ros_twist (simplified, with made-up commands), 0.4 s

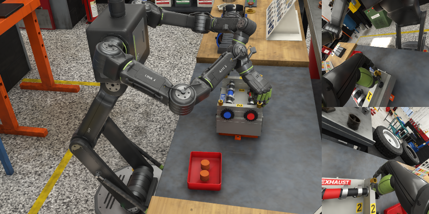R 599 -105 168, -1 0 -100, 90 -44 -1, 6, tips 15 32 124, 15 63 126, 7 45 64, -10 42 57, -22 41 52. L 450 108 167, -1 -1 -100, 61 79 -1, 6, tips 16 -32 124, 15 -63 125, 7 -44 63, -10 -42 56, -22 -42 51. Base. Camera 560 -1371 1026, -23 79 -57, 97 22 -7

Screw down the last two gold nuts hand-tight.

right_twist: {linear: {x: -0.003, y: -0.001, z: 0.001}, angular: {x: 0.01, y: 0.00, z: 2.06}}
right_gripper: {position: 0.013}
right_thumb: {thumb_x: -0.001, thumb_y: -0.008, thumb_z: 0.000}
right_index: {index_x: 0.000, index_y: 0.011, index_z: 0.000}
right_middle: {middle_x: 0.000, middle_y: -0.005, middle_z: 0.010}
right_ring: {ring_x: 0.000, ring_y: -0.002, ring_z: 0.005}
right_little: {little_x: 0.001, little_y: -0.001, little_z: 0.011}
left_twist: {linear: {x: -0.005, y: -0.001, z: 0.001}, angular: {x: 0.01, y: 0.00, z: 2.05}}
left_gripper: {position: 0.013}
left_thumb: {thumb_x: -0.002, thumb_y: 0.011, thumb_z: 0.000}
left_index: {index_x: 0.000, index_y: -0.007, index_z: 0.000}
left_middle: {middle_x: 0.000, middle_y: 0.002, middle_z: 0.010}
left_ring: {ring_x: 0.000, ring_y: 0.000, ring_z: 0.004}
left_little: {little_x: -0.001, little_y: 0.003, little_z: 0.003}
cmd_vel: {linear: {x: 0.000, y: 0.000}, angular: {z: 0.000}}
